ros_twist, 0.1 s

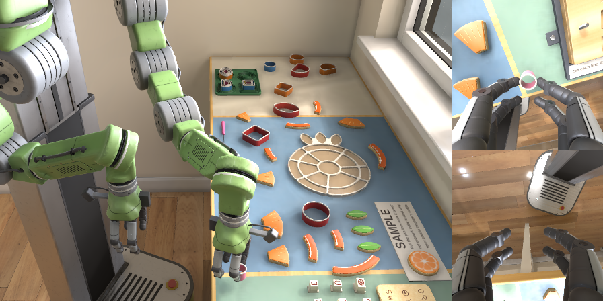R 240 -183 68, 0 0 -100, -33 95 0, 53, tips 18 -34 146, 18 35 146, -18 35 146, -18 -35 147. L 478 -162 54, 0 0 -100, 7 -100 0, 25, tips 18 21 146, 18 -20 147, -18 -18 146, -18 20 145. Base. Camera 684 -743 825, -29 75 -60, 93 37 2

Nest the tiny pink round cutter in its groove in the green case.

right_twist: {linear: {x: 0.000, y: 0.000, z: 0.000}, angular: {x: 0.00, y: 0.00, z: 0.00}}
right_gripper: {position: 0.053}
right_thumb: {thumb_x: 0.000, thumb_y: 0.000, thumb_z: 0.000}
right_index: {index_x: 0.000, index_y: 0.000, index_z: 0.000}
right_middle: {middle_x: 0.000, middle_y: 0.000, middle_z: 0.000}
right_ring: {ring_x: 0.000, ring_y: 0.000, ring_z: 0.000}
left_twist: {linear: {x: -0.002, y: 0.175, z: 0.027}, angular: {x: -0.01, y: -0.01, z: 0.50}}
left_gripper: {position: 0.021}
left_thumb: {thumb_x: 0.000, thumb_y: 0.000, thumb_z: 0.000}
left_index: {index_x: 0.000, index_y: 0.000, index_z: 0.000}
left_middle: {middle_x: 0.000, middle_y: 0.000, middle_z: 0.000}
left_ring: {ring_x: 0.000, ring_y: 0.000, ring_z: 0.000}
cmd_vel: {linear: {x: 0.000, y: 0.000}, angular: {z: 0.00}}
